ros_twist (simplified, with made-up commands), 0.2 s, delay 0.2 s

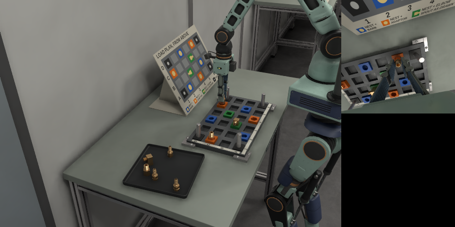R 385 182 71, 0 -1 -100, 27 -96 1, 21. Base. Camera -430 1372 871, 59 -62 -53, -74 -67 -4

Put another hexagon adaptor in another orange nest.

twist: {linear: {x: -0.001, y: -0.001, z: -0.020}, angular: {x: 0.00, y: 0.00, z: 0.00}}
gripper: {position: 0.010}
cmd_vel: {linear: {x: 0.000, y: 0.000}, angular: {z: 0.00}}
